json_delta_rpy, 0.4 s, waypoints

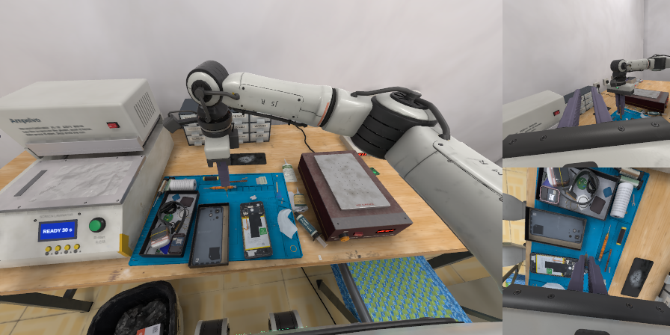R 463 41 113, 0 0 -100, 100 4 0, 9. L 377 345 355, 73 -68 1, -68 -73 0, 24. Base. Head -5 46. Camera 150 -7 480, 70 -6 -72, -9 -100 0

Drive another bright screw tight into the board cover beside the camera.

{"right": {"position": {"x": -14.5, "y": -20.4, "z": 1.3}, "rotation": {"roll": -0.4, "pitch": -0.1, "yaw": 47.7}, "grip": 0.00}, "left": {"position": {"x": 0.2, "y": 0.1, "z": -0.2}}}
